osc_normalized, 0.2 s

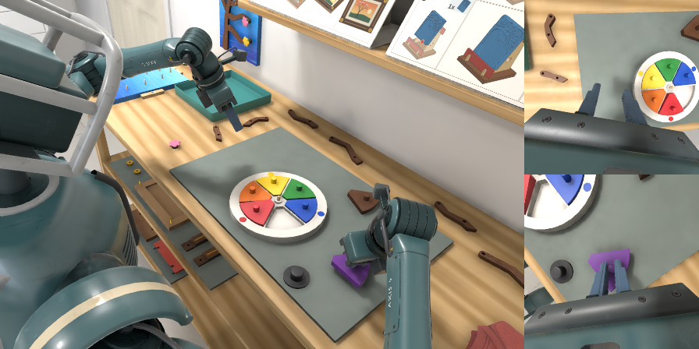R 493 -229 49, 18 37 -91, 90 -43 0, 12. L 504 197 144, 40 -11 -91, -29 -96 -1, 40. Base. Camera 29 -480 628, 51 60 -62, 79 -62 5

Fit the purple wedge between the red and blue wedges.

[-0.016, 0.116, 0.146, 0.000, 0.000, -0.170, 1.00, 0.000, 0.000, 0.000, 0.000, 0.000, 0.000, 0.27, 0.000, 0.000, 0.000]
